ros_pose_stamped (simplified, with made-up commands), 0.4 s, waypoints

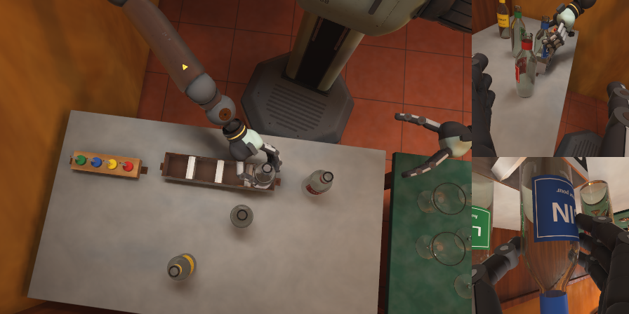R 534 -16 141, 30 69 -66, -91 41 1, 56, tips 0 -38 144, 23 33 146, 0 36 146, -23 30 146. L 343 287 254, 47 -85 -22, -86 -50 9, 126, tips 0 76 145, 23 -74 147, 0 -74 147, -23 -74 147. Base. Camera 718 -20 1169, -18 -8 -98, -41 91 0
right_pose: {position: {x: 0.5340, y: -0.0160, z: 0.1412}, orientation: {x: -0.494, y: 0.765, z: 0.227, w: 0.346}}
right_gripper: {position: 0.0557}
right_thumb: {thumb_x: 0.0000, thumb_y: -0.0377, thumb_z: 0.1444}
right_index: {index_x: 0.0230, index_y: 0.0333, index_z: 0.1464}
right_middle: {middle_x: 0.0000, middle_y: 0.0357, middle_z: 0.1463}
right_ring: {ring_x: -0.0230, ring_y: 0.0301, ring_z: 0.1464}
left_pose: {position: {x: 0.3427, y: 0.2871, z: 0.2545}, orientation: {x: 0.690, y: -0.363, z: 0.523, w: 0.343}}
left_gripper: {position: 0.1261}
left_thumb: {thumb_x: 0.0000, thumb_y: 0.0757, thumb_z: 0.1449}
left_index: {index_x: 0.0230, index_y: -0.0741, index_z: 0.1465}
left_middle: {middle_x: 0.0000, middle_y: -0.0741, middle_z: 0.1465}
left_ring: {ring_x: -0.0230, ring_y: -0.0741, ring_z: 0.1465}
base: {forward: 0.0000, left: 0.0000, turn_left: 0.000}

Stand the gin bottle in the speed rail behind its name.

right_pose: {position: {x: 0.5334, y: -0.0153, z: 0.1394}, orientation: {x: -0.494, y: 0.765, z: 0.227, w: 0.345}}
right_gripper: {position: 0.0582}
right_thumb: {thumb_x: 0.0000, thumb_y: -0.0387, thumb_z: 0.1444}
right_index: {index_x: 0.0230, index_y: 0.0343, index_z: 0.1464}
right_middle: {middle_x: 0.0000, middle_y: 0.0368, middle_z: 0.1463}
right_ring: {ring_x: -0.0230, ring_y: 0.0311, ring_z: 0.1464}
left_pose: {position: {x: 0.3430, y: 0.2872, z: 0.2545}, orientation: {x: 0.690, y: -0.364, z: 0.523, w: 0.343}}
base: {forward: -0.0001, left: -0.0001, turn_left: 0.000}
